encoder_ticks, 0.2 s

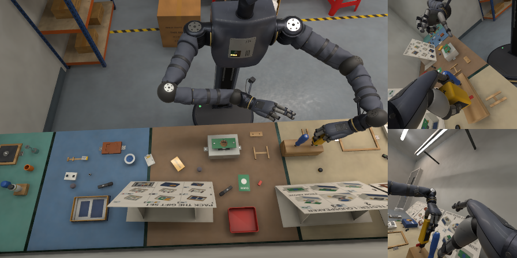R joints 86 26 -104 119 -32 -40 134, 470 148 1078, 28 82 -50, 52 31 80, 96, tips 15 -12 123, 24 105 124, 6 106 125, -9 41 66, -21 39 60. L joints 70 57 -57 73 111 -93 -75, 541 351 986, 0 0 -100, 0 100 0, 36, tips 15 -20 124, 23 -71 126, 6 -71 125, -10 -43 56, -22 -42 51. Torso joints 679. Base. Camera 936 -242 1961, -43 -1 -91, 4 100 -3
3027,2348,869,3400,1680,1591,3574,96,15,-12,123,24,105,124,6,106,125,-9,41,66,-21,39,60,2839,2701,1405,2877,3313,989,1198,36,15,-20,124,23,-71,126,6,-71,125,-10,-43,56,-22,-42,51,679,0,0,2048

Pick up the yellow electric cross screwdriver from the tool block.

3007,2356,861,3409,1723,1512,3686,96,15,-12,123,24,106,124,5,106,125,-10,41,66,-21,39,60,2839,2701,1405,2878,3313,989,1198,21,17,-45,117,22,-57,122,6,-58,121,-10,-43,55,-22,-42,51,679,0,0,2048
